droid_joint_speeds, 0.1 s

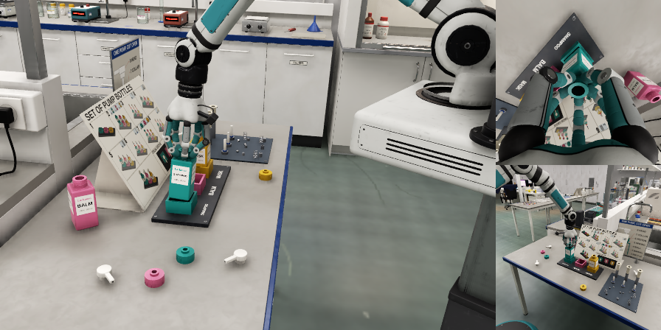R joints -12 51 90 10 37 -22, 643 152 166, 3 11 -99, 89 44 8, 25, tips 0 -21 146, 19 -7 146, 11 16 146, -12 17 146, -19 -6 146. Torso joints 868. Base. Camera -153 900 633, 56 -71 -42, -77 -63 4

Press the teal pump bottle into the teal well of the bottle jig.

[0.02, 0.01, 0.02, 0.01, -0.03, -0.03, 0.94, 0.000, 0.000, 0.000, 0.000, 0.000, 0.000, 0.000, 0.000, 0.000, 0.000, 0.000, 0.000, 0.000, 0.000, 0.000, 0.000, 0.000, 0.000, 0.00]
